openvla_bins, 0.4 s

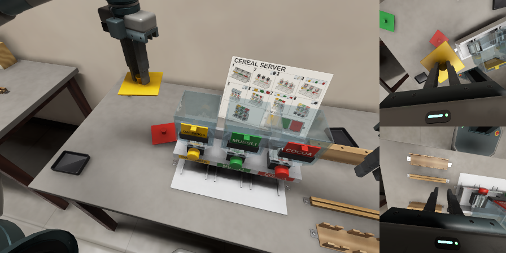R 429 109 436, 0 67 75, -97 -18 16, 29. L -137 -137 514, 0 66 75, 86 39 -34, 24. Base. Camera 636, 0 -66 -75

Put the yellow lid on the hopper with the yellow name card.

128 128 128 128 128 128 57 203 147 89 129 144 147 0 128 128 128
